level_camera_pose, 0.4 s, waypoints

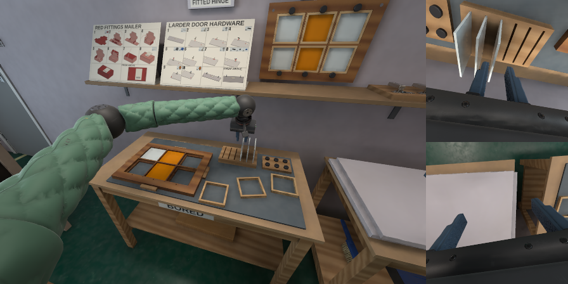R 596 278 276, 0 100 0, -99 0 10, 110. L 142 412 676, 9 94 33, -96 0 27, 28. Base. Head 6 32. Camera 564, 0 54 84, 100 1 0
R649570319500600500401500510110 L536603419509594533404500527028 B500500500 E500500

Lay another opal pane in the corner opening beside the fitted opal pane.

R649569319 L537603419509594533404500527028
